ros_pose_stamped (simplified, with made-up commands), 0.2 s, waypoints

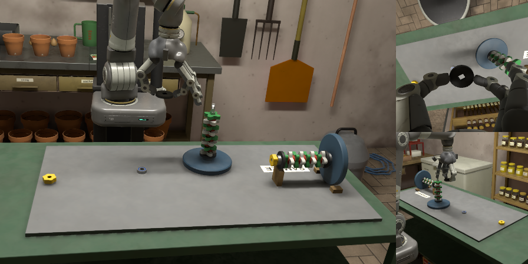R 520 127 241, 0 -1 -100, 22 98 0, 49, tips 0 -38 160, 30 104 171, 0 34 162, -30 104 171. Base. Camera 1807 -28 713, -89 19 -41, 16 98 9
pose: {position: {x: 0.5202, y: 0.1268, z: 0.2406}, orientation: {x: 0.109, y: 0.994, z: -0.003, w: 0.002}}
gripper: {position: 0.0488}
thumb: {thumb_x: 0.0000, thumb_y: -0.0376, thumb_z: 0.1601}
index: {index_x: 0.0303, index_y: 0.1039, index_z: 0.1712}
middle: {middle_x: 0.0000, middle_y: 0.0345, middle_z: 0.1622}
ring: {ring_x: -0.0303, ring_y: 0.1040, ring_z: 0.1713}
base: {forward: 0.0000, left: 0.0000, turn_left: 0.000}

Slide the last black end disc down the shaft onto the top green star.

pose: {position: {x: 0.5287, y: 0.1763, z: 0.2575}, orientation: {x: 0.148, y: 0.989, z: 0.001, w: 0.001}}
gripper: {position: 0.0340}
thumb: {thumb_x: 0.0000, thumb_y: -0.0349, thumb_z: 0.1594}
index: {index_x: 0.0303, index_y: 0.1040, index_z: 0.1711}
middle: {middle_x: 0.0000, middle_y: 0.0302, middle_z: 0.1609}
ring: {ring_x: -0.0303, ring_y: 0.1031, ring_z: 0.1724}
base: {forward: -0.0002, left: 0.0000, turn_left: 0.000}
